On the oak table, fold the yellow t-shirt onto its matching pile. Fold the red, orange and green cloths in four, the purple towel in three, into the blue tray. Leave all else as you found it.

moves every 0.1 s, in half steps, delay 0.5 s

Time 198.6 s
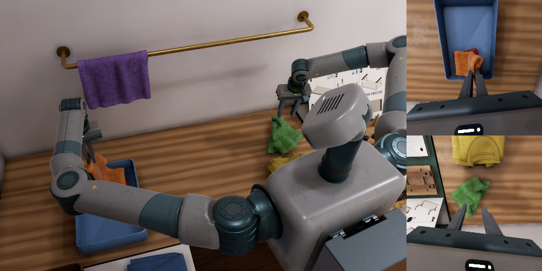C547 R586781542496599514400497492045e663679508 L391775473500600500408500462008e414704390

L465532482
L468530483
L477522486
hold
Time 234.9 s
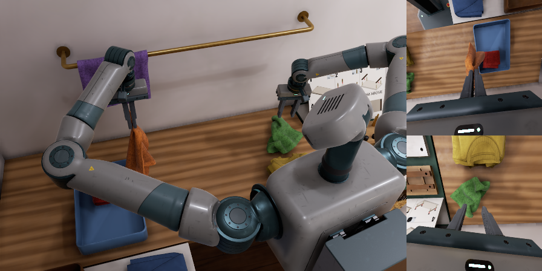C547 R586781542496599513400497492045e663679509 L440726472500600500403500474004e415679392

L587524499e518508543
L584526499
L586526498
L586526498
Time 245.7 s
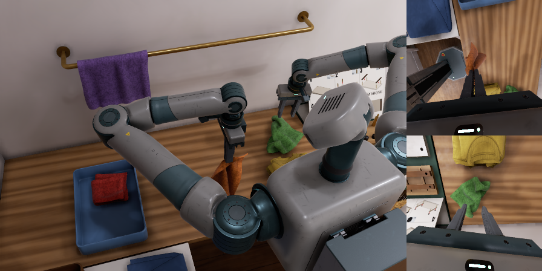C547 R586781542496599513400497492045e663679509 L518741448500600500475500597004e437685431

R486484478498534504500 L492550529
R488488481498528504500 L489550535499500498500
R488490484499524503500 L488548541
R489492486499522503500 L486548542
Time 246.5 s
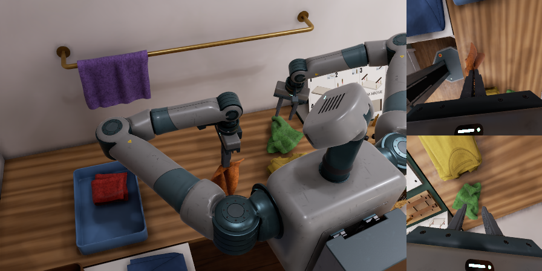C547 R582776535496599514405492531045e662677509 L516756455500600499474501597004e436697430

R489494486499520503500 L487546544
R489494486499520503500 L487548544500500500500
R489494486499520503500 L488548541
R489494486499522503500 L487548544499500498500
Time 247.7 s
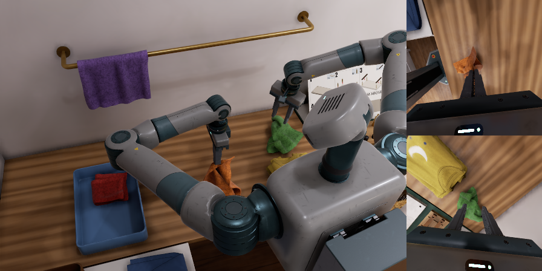C547 R577774530497599514423489563045e658676510 L510780477501600495474505597004e439711432

R486496490499522506500 L487546544497500499500
R488496489499522503500 L487546544497500499500
R488498489499522503500 L487544544497500499500
R488498489499522503500 L487544544496500498500
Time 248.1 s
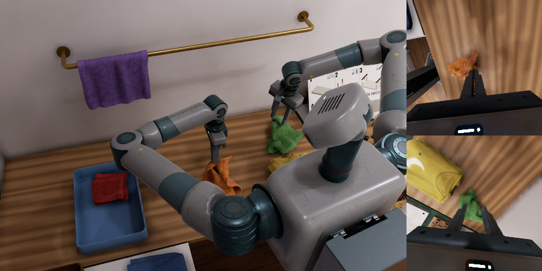C547 R575774528497599514431488572045e656676510 L508788484502600493475508596004e442715434

R488498489499522503500e482498505 L486544545
R488498489499522503500e482496505 L487544546497502499500
R488498489499522503500 L486546545497502499500
R489498490499522503500 L488546545497500499500
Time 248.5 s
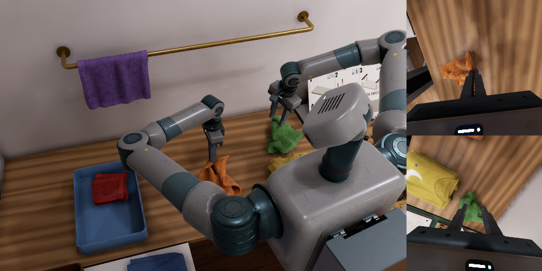C547 R574774527496599514440487579045e655676511 L507794491502600491475510596004e446718436

R487498491499520503500 L487544546497500499500
R489498493499520503500 L487542546497500499500
R489498493499520503500 L487540546497500499500
R490498495499522503500 L487542546497500499500
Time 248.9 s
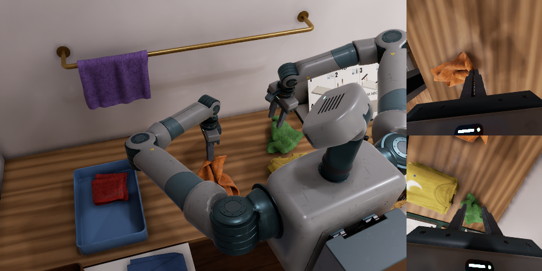C547 R571774526497599514451486586045e653676511 L504802499503599488475513596004e451722439

R490498495499522503500 L488542548497500499500
R490498495499520503500 L486540545
L490528532
hold
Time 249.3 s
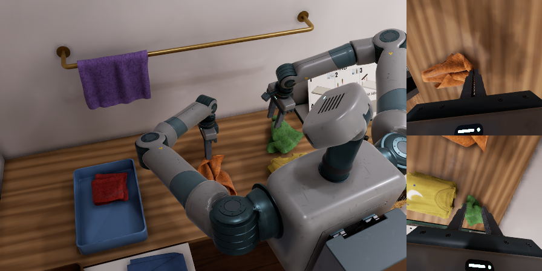C547 R570774525497599514462486591045e651676512 L502810507504599485475515596004e458725443

hold
hold
hold
L498498497497500499500
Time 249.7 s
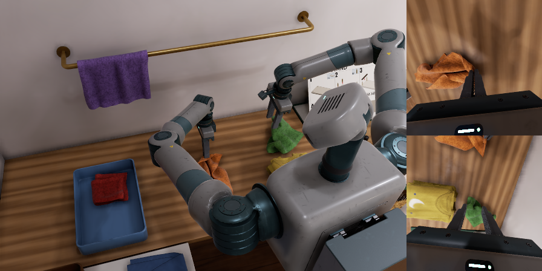C547 R568774525497599514473486595045e650676512 L500817515505598483475517595004e467728448

hold
hold
hold
L502496492500500500533
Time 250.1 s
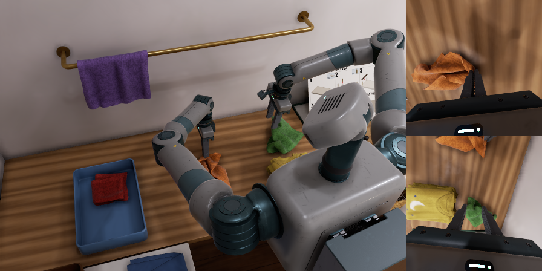C547 R568774524497599514474486596045e649676512 L500818517504599484475516595004e470729449

L502496489
hold
hold
hold
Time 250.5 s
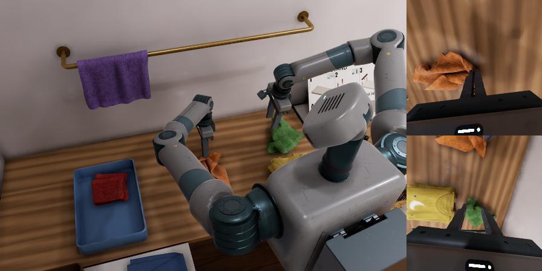C547 R568774525497599514474486596045e649676512 L500818517504598483475518595004e471729449

hold
R499502484497486499494 L499490498503498501503
R498508471496472498500 L499482498503496501500e494486502
R498514459494460494500 L498474501504494502500
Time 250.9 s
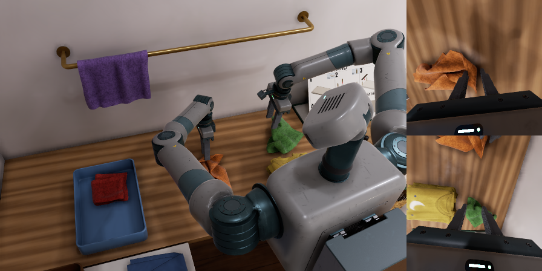C547 R568774525497599514474486596045e650676512 L500818516504598483475518595037e470729449

R497516454494454494500 L498472501504494502500
R498516452491452494500e486504504 L497472502506494501500
R499516453491452494500 L497474502506494501500
R499514453491452494500 L498474501506494501500
R499516453492452495500 L497474502504494502500
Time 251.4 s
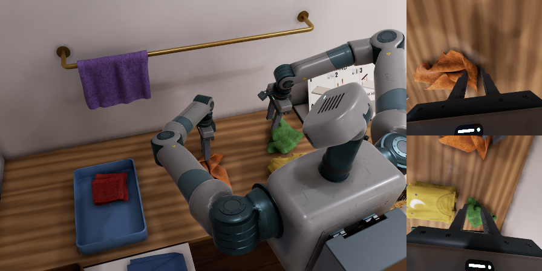C547 R568775523496599512469487594039e650677512 L500817516504599484474517595040e469729449

R499516453492452495500 L498472504504494502500
R499516453492454495500 L499474503504494502500
R494516454494452494500 L504478502504490502500
R487516454495452496500 L506482501504484502500
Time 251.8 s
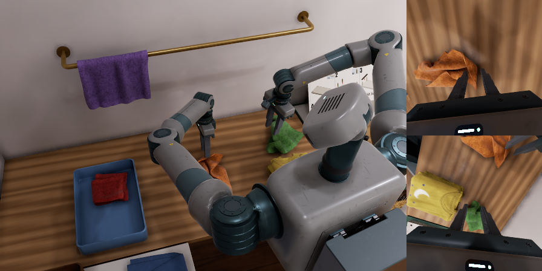C547 R568777517497600508448491585039e648677513 L500814516504599486471514595040e466726448

R482516452496452498500e462506507 L509486499504478502500
R478514455499452498500 L512490500504476502500
R477514456500452500500 L513492499504474502500
R476514454500452500500 L513494499504472502500
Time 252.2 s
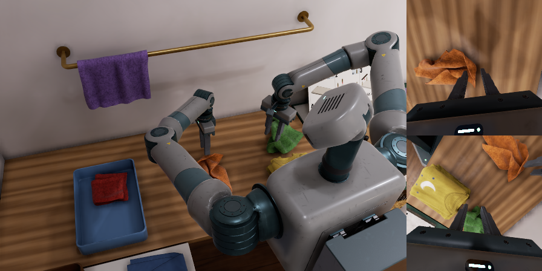C547 R567780510498600503428496569039e646679513 L499810517503599488468512594040e465724448

R476516454500452500500 L513492499504472502500
R474516455500452500500 L513492499504472502500
R474516455500450500500 L513492499504472502500
R474514455500450500500 L513494499504472502500
